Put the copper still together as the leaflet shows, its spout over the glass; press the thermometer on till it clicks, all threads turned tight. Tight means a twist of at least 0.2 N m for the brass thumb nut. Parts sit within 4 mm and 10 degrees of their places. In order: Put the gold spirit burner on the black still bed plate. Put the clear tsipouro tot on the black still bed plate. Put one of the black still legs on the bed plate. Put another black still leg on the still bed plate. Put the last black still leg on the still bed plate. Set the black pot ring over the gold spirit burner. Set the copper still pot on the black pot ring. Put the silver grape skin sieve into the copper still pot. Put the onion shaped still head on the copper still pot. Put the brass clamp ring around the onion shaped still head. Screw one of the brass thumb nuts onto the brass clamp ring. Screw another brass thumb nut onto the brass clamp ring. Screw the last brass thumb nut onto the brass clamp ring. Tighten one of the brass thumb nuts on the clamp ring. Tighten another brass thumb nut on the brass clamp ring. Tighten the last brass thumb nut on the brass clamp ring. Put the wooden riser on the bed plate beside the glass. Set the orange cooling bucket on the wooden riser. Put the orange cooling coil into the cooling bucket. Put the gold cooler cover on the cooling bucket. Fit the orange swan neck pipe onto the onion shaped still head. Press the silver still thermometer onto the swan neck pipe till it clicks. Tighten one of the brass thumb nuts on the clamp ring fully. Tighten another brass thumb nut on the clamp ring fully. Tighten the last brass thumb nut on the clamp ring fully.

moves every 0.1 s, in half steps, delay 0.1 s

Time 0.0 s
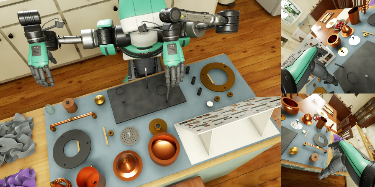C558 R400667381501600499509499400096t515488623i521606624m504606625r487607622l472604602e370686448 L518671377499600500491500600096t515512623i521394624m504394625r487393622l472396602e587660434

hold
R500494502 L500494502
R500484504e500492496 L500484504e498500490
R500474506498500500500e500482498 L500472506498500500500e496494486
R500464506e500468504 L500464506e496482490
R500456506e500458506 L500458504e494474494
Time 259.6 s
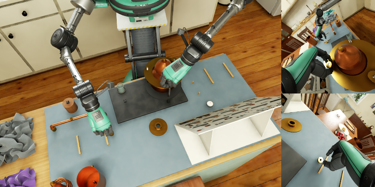C558 R453711334501600499547499412009t515530625i515564626m507543575r490541566l479539559e401671430 L521683373499600503589499546021t514473624i525438626m507436626r490457556l478458551e596629446

Lt501504499i500496499m500497499
Lt501503499m500497499
Lt501500500i500498500
Li500498501m500498500r500502504l500501501
Lt500498501i499498501r500501504l501502505
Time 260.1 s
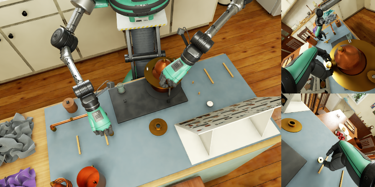C558 R453710334501600499547499412009t515530625i515564626m507543575r490541566l479539559e401671430 L521683374499600503589499546028t514476624i525434625m507432625r490457556l478458551e596629446

Lm499500500r500503504l500502504
Lr500501505l501502506
Lr500501505
Lr500499503l501500504
L502498498r500500502l500500502
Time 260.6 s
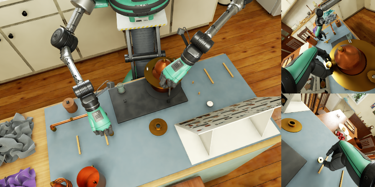C558 R453710334501600499547499412009t515530625i515564626m507543575r490541566l479539559e401671430 L521683373499600503589499546028t515475624i524432626m506432625r490460564l479461558e596629446

L510498484496498498500r500500502
L519498474494498498500
L524498490
L524498516498500500500
L515500530
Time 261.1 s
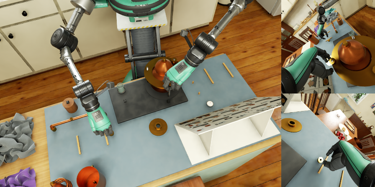C558 R453711334501600499547499412009t515530625i515564626m507543575r490541566l479539559e401671430 L525682371500600501588500547029t515475624i524428626m506432625r490460566l479461559e596630447

L503502536i500507499e518490522
L491502536i500513498
L483502534i499516497
L474502523i498515497m501508498
L468502507m501511498
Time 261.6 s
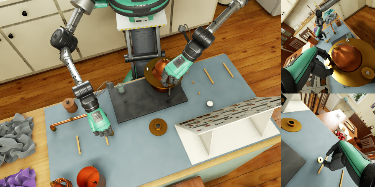C558 R452711334501600499547499412009t515530625i515564626m507543575r490541566l479539559e401671430 L523682377500600500588500547031t515475624i524434625m506424627r490460566l479461559e600628450

L468500487i500499500m501511497
L471500473i500495501m501504499
L483500470m500499500
L499500470t500498500i500497501m500497501
L513500468t496493499
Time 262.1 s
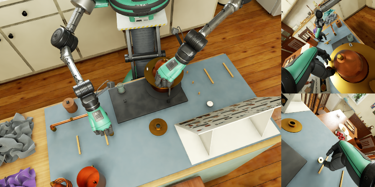C558 R453710334501600499547499412009t515530625i515564626m507543575r490541566l479539559e402671430 L517682373500600501588499547033t520482625i523433625m507434625r490460566l479461559e594628445

L523502468t492490498
L532502477t489487498
L536502491t488484497e518502516
L534502513t495489498e524496524
L529498529t500500501
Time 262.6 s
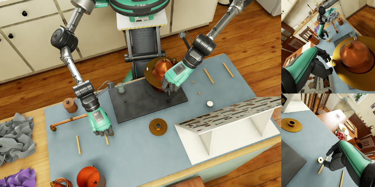C558 R453711334501600499547499412009t515530625i515564626m507543575r490541566l479539559e402670430 L524683369500600500588500547023t513471623i523432625m507433625r490460566l479461559e595629445

L515498536t503504501
L501498538t503505501
L489502536i501513498
L481502534i500516497m500502499
L473502525i499516497m501507498
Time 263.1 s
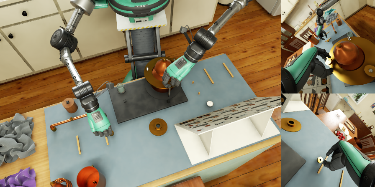C558 R452711333501600500547499412009t515530625i515564626m507543575r490541566l479539559e401671430 L524682375500600499588501548033t515474624i525426626m505425627r490460566l479461559e600629450

L468502509i499509498m501510498
L466500489i500499501m500510498
L471500473i500495501m500504499
L485502468i500495501m500499500
L501500468i500497501e484500486
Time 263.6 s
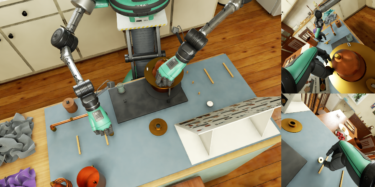C558 R453710334501600499547499412009t515530625i515564626m507543575r490541566l479539559e402671430 L517683374500600501588500547028t517477625i524434625m506435625r490460566l479461559e595628446

L515500468e492500494
L523500470t490492499
R500504496 L532502477t489489499
L536502491t487485498
L534502513t494490498
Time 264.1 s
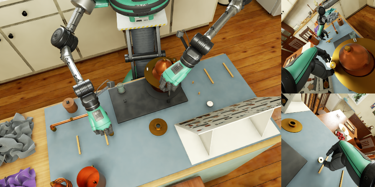C558 R453710334501600499547499412009t515530625i515564626m507543575r490541566l479539559e401671430 L522683369500600500588500547028t515475625i524432626m506433625r490460566l479461559e594629444

L529496529t500499500
L515496534t503503501
L499500538t504504501
L489500536i500513498
L483502534i500516497e504488508
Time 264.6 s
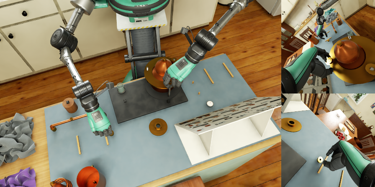C558 R452711334501600499547499412009t515530625i515564626m507543575r490541566l479539559e401671430 L525683374500600499588501548034t514473624i524421627m505428626r490460566l479461559e600630450

L474502523i499515497m501507499
L468502509i499509498m501511498
L468500489i500499501m500510498
L473500473i500495501m500504499
L485500468m500499500
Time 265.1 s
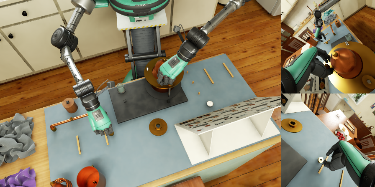C558 R453710335501600499547499412009t515530625i515564626m507543575r490541566l479539559e402671430 L518683376500600500588500547023t515474625i524436625m506435625r490460566l479461559e597628448

L499500468m500497501
L513500468t495494499
L523500470t490491498
L532502477t488489498
L536502491t487486497
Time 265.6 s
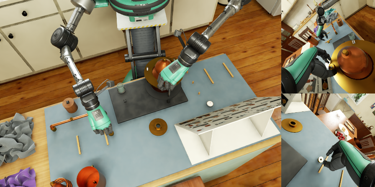C558 R453710335501600499547499412009t515530625i515564626m507543575r490541566l479539559e401671430 L520683370500600500588499547035t520482625i524433625m506432626r490460566l479461559e593629444

L534502511t494490498e522498522
L529498529t500500501
L513496536t503503501
L499500538t504504501
L491500536i500513499
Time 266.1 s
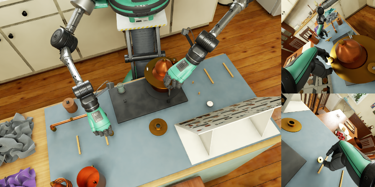C558 R452711334501600499547499412009t515530625i515564626m507543575r490541566l479539559e401671430 L526683373500600500588500547031t514473624i524421626m506432626r490460566l479461559e599629449

L483502534i500515498
L476502524i499515498m501508498
L468502507m501511497
L466502489i500499500m501511496
L471500473i500495501m500505498
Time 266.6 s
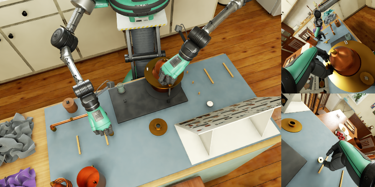C558 R453710335501600499547499412009t515530625i515564626m507543575r490541566l479539559e401671430 L519683377500600500588500547024t515474624i524438624m506433625r490460566l479461559e598629449

L485500468m500499501e476494480
L499500468m500497502
L513500468t495494499m500497501
L523500470t490491499
L534502477t489489499
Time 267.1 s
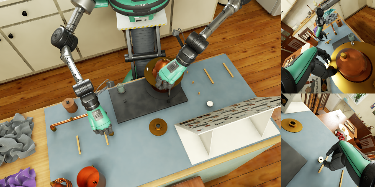C558 R453710335501600499547499412009t515530625i515564626m507543575r490541566l479539559e401671430 L518683371500600501588499547036t525483625i524433625m507433625r490460566l479461559e593628444

L536502489t487485498
L522500498
Lt500500499
Lt503503500
Lt503504501
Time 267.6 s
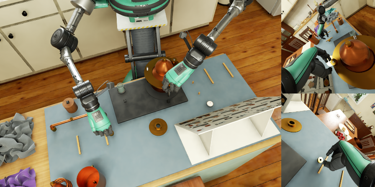C558 R453710334501600499547499412009t515530625i515564626m507543575r490541566l479539559e401671430 L524683369500600500588500547024t513471623i524433625m506432625r490460566l479461559e595630445

hold
hold
hold
L512500514
L521502526
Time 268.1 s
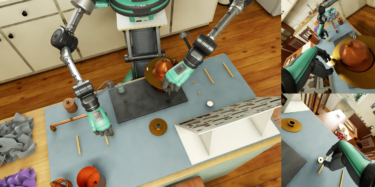C558 R453711334501600499547499412009t515530625i515564626m507543575r490541566l479539559e401671430 L524683369500600500588500547027t514474624i524433625m506432625r490460566l479461559e595630445

L515502532
L503504536
L491504536i500513498
L483504534i499516498e504488508
L475504526i499516497m501507499
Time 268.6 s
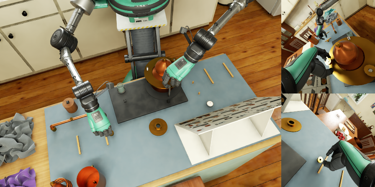C558 R452711334501600499547499412009t515530625i515564626m507543575r490541566l479539559e401671430 L524683375500600499588501548034t514474625i525426626m505424627r490460566l479461559e600630450

L468502509i499510498m501511498
L466502489i500499500m500511498
L471500473i500495501m500505499
L485500468i500494501m500499500
L499500468
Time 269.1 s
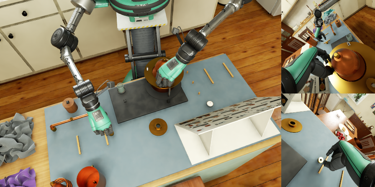C558 R453710334501600499547499412009t515530625i515564626m507543575r490541566l479539559e402671430 L517684374500600501588499547028t517478625i524435625m506435625r490460566l479461559e596628446

L513500468t496494499
L523502470t491490498m500499500
L532502477t489488498
L536502491t488485497
L534502513
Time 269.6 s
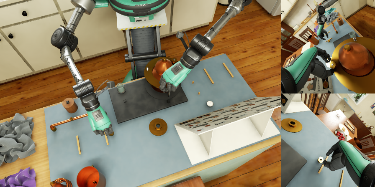C558 R453710334501600499547499412009t515530625i515564626m507543575r490541566l479539559e401671430 L522684369500600500588500547027t515474624i524432625m506433625r490460566l479461559e594630444

Re500500500 L529498529t500500501e527496529
L515496534t503504501e522492524
L499500538
L489500536i501513498
L483502534i500517498
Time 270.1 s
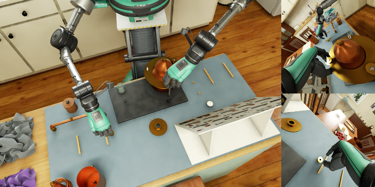C558 R452711334501600499547499412009t515530625i515564626m507543575r490541566l479539559e401671430 L525684374500600499588501548034t514473624i524421626m505428626r490460566l479461559e600630450

L473502525i499516498
L468502509i499511498m501511498
L468500489i500499500m501510497
L471500473i500495501m500505499
L485502468i500494501m500499500
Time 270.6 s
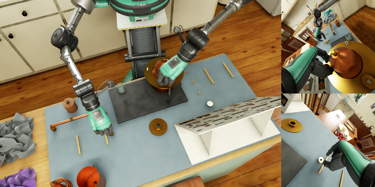C558 R453710335501600499547499412009t515530625i515564626m507543575r490541566l479539559e402671430 L518684376500600500588500547023t515474624i524437624m507435624r490460566l479461559e597629448

L499500468t500499500e484500488
L513500468t496494500m500497501e490500492
L523502468t491491499
L532502479t489488498
L536502493t489485497
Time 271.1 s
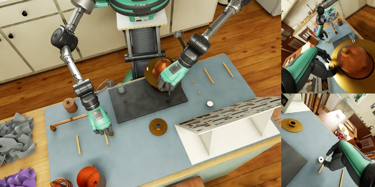C558 R453710335501600499547499412009t515530625i515564626m507543575r490541566l479539559e401671430 L520684370500600500588499547034t518482625i524433625m507432625r490460566l479461559e593630444

L534500513t496492498
L529498529t501501501
L515496536t503504501
L499500538
L489502536i500514499
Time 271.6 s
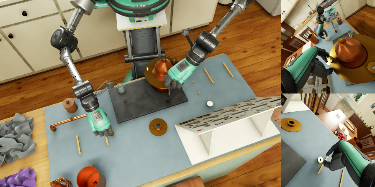C558 R452711334501600499547499412009t515530625i515564626m507543575r490541566l479539559e401671430 L526684373500600500588500547032t514473624i524420626m506432626r490460566l479461559e599631449

L483502534i500516498e504488508
L473502525i499516497m501507498
L470502511i499510498m501510498
L478502502i500499500m500510497
Li500495501
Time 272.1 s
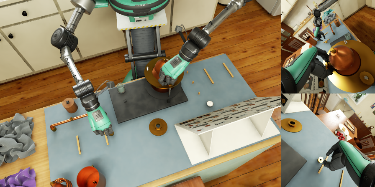C558 R453710335501600499547499412009t515530625i515564626m507543575r490541566l479539559e402671430 L520684378500600500588500547024t514474624i524439624m506432625r490460566l479461559e599629449

Li500494501m500499500
Lm500497501
hold
hold
hold
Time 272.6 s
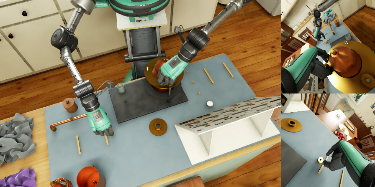C558 R453710334501600499547499412009t515530625i515564626m507543575r490541566l479539559e401671430 L519684377500600500588500547027t514474624i524432625m506432625r490460566l479461559e598629448

L488500488
L480498478
L487498472
L499498470
L511500468t496494499
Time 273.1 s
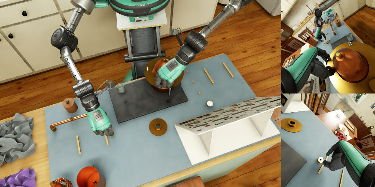C558 R453710334501600499547499412009t515530625i515564626m507543575r490541566l479539559e401671430 L517684373500600501588499547033t520481625i524432625m506432625r490460566l479461559e595629445

L521500470t492491499
L532500479t489488498
L534502491t489485498
L522502500
Lt501501500
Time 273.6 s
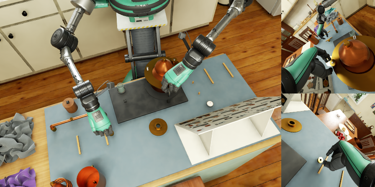C558 R453711334501600499547499412009t515530625i515564626m507543575r490541566l479539559e401671430 L524684369500600500588500547023t512471624i524432625m506432625r490460566l479461559e595631445

Lt503504501
L500498502
hold
Lt501501500
L502500502
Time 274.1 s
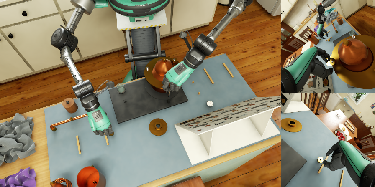C558 R453710334501600499547499412009t515530625i515564626m507543575r490541566l479539559e401671430 L524684369500600500588500547026t514473624i524432625m506432625r490460566l479461559e596631446

L512498514e514494512
L519498526e522494524
L513500532e522496524
L501502536i500508499
L491502536i500514498
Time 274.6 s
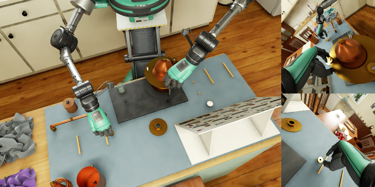C558 R452711334501600499547499412009t515530625i515564626m507543575r490541566l479539559e401671430 L526684373500600499588500547033t515474624i524421626m506432625r490460566l479461559e599630449

L483502534i499516498
L474502523i499515498m501507499
L468502507i499509498m501511498
L468502487500500500500i500499500m501510498
L471500473i500494501m500503499
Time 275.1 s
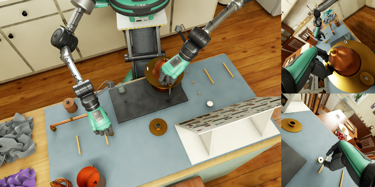C558 R453710335501600499547499412009t515530625i515564626m507543575r490541566l479539559e401671430 L520684378500600500588500547023t515474624i523439624m506433625r490460566l479461559e599629449

L485500468m500498500
L499500468
L513500468t495493499e490502488
L523500470t490490499e496500496
L532502477t489488499e508502506
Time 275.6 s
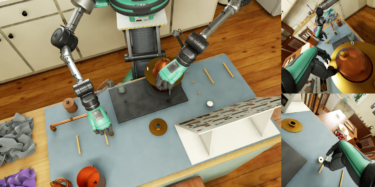C558 R453710335501600499547499412009t515530625i515564626m507543575r490541566l479539559e402671430 L518684372500600501588500547036t526483625i523433625m507432625r490460566l479461559e594630444

L536502487t487485498
L522502498t492487497
Lt499499499
Lt502504501
Lt504505501
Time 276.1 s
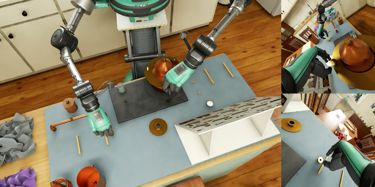C558 R453710334501600499547499412009t515530625i515564626m507543575r490541566l479539559e401671430 L524684369500600500588500547023t512470623i523433625m507432625r490460566l479461559e596631446

Lt502503501
hold
hold
hold
Rt500499500i500503500
Rt500490502i500513502m499501511
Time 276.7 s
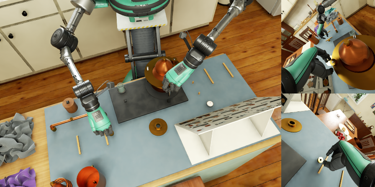C558 R453710334501600499547499412009t515530625i515564626m507543575r490541566l479539559e401671430 L524684369500600500588500547027t515474624i523433625m507432625r490460566l479461559e596631446

Rt500475502i502526502m498514534
Rt500465499i505534499m497543547
Rt500468496i505528496m498557537
Rt500480496i507517496m502545515
Rt500491498m503526502
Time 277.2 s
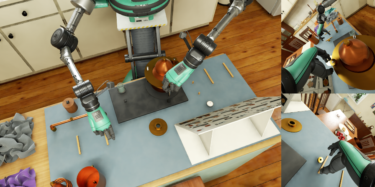C558 R453710334501600499547499412077t515497625i519599626m504580623r490541566l479539559e401671430 L524684369500600500588500547027t515474624i523433625m507432625r490460566l479461559e596631446

hold
hold
hold
hold
R500502500t500505502i500490502m500494500 L502486502
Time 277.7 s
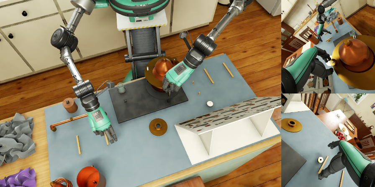C558 R453710334501600499547499412096t515488623i524606624m507606625r490541566l479539559e401671430 L524684369500600500588500547027t515474624i523433625m507432625r490460566l479461559e596631446

R500504500t500511502i500484502m500489500 L504470502500498500500
R500508500t500512501i500485501m500488500 L514454508498492502500
R500510502t500512500i500489500m500488500 L524440514496482502500
R500508502i500490500m500488500 L538436523496474504500
R500504502i500489500m500488500 L547436529496466506500e539472559
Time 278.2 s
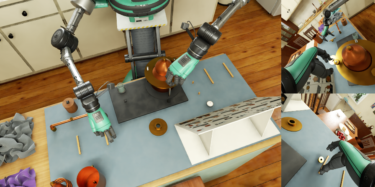C558 R453712334501600499547499412071t515502627i524588626m506591625r490541566l479539559e402671430 L528673371499600498583502555027t515474624i523433625m507432625r490460566l479461559e599628450

Rt500502498i500489500m500488500 L553440531496462506500
Rt500508500i500496500m500495500 L555440531496462504500
R500500500t500512500i500497500m500495500 L555442531496462504500
Rt500512500m500497500 L553442531494462506500
Rt501511499i499492498m500492498r500500499l500500499 L549444531494464506500
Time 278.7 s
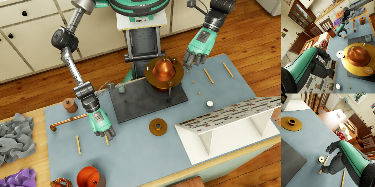C558 R453713334501600499547499412049t515513625i524577626m506578625r490541566l479539559e402672430 L542657379495600492558510581027t515474624i523433625m507432625r490460566l479461559e609623467

Rt499500500i500499500m500498500r500500501l501500500 L545450527496468504500
Rt500505500i500498500m500497500r500499500 L534462521498476502500
Rt500499501i500503501m500502501r500500501l500500501 L522476512500486502500
L508490504500494500500
Rt500498500i500502500m500502500 L502496500
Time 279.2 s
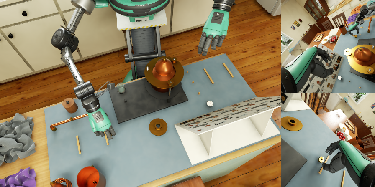C558 R453713334501600499547499412039t515519625i524574626m506574625r490540566l479539560e402672430 L552646385494599487538514591027t515474624i523433625m507432625r490460566l479461559e614624478

hold
hold
hold
R500512502
R502526502
R502538502
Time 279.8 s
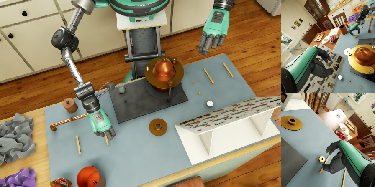C558 R453715334501600499547499412042t515518625i524575625m506575625r490540566l478539560e402672430 L552646385494599487538514591027t515474624i523433625m507432625r490460566l479461559e614624478

R502542502 L500500500
R500534502
R500520500500500502500
hold
hold
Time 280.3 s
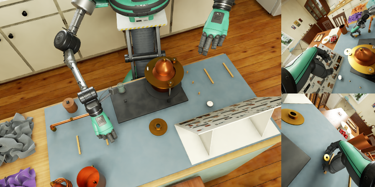C558 R453723335500600499547500412042t515518625i524575625m506575625r490540566l478539560e403675431 L552646385494599487538514591027t515474624i523433625m507432625r490460566l479461559e614624478

hold
Rt500506500i500495500m500495500
hold
Rt500506500i500495500m500495500
Rt500505500i500495500m500495500
Rt500504500i500495500m500495500
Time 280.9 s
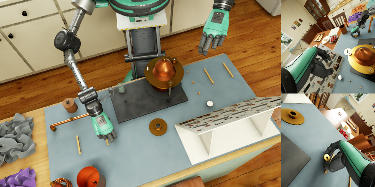C558 R453723335500600499547500412031t515524625i524570626m506570625r490540566l478539560e403675431 L552646385494599487538514591027t515474624i523433625m507432625r490460566l479461559e614624478

Rt500504500i500495500m500495500
Rt500505500i500494500m500495500
Rt500505500i500494500m500495500
Rt499500500i500499500m500498500
Rt501511497i499495498m500496498r500500498l500500499
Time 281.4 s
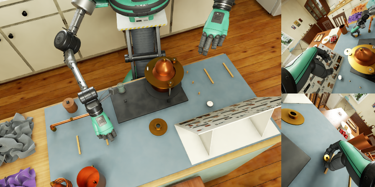C558 R453723335500600499547499412020t515528625i524563626m507563626r490540566l478539560e403675431 L552646385494599487538514591027t515474624i523433625m507432625r490460566l479461559e614624478

Rt502522492i498491496m499492496r500500497l501500497
Rt503530488i498486495m499488494
Rt503528489r500500497l501501497
Ri498484495m500487495r500500497l501500497
Rt503526490
